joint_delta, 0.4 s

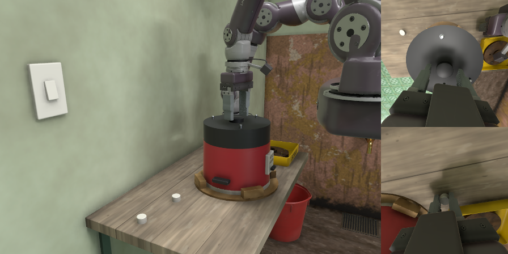R joints -2 54 30 77 0 19 2, 473 -173 27, 0 0 -100, 0 -100 0, 23. L joints -29 15 35 97 0 32 15, 380 9 217, 1 -1 -100, -25 -97 0, 64. Torso joints 820. Base. Camera 59 804 402, 50 -83 -25, -86 -51 -3

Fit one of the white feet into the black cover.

R488337494611499560513478 L607471489516500526287494 B500500500
